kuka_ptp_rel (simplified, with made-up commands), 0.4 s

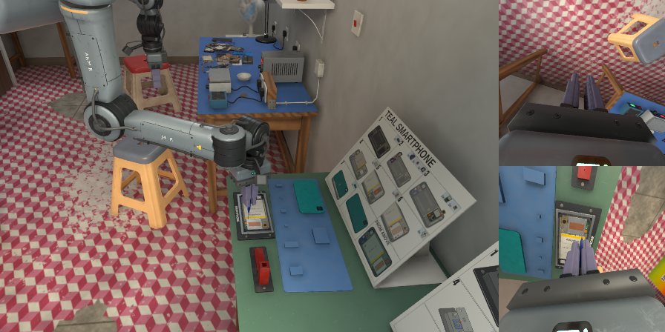R joints -2 -7 71 97 -66 -91 -65, 213 -507 89, 1 0 -100, -87 50 0, 7. L joints 74 18 -102 85 -72 -13 118, 455 70 191, -1 0 -100, 62 79 -1, 15. Torso joints 644. Base. Camera -405 -906 721, 68 44 -58, 56 -83 3

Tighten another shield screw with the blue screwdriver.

R: PTP_REL {A1 -0.68, A2 0.25, A3 -0.74, A4 -0.29, A5 0.29, A6 0.69, A7 0.46}
R: GRIP(0.0)
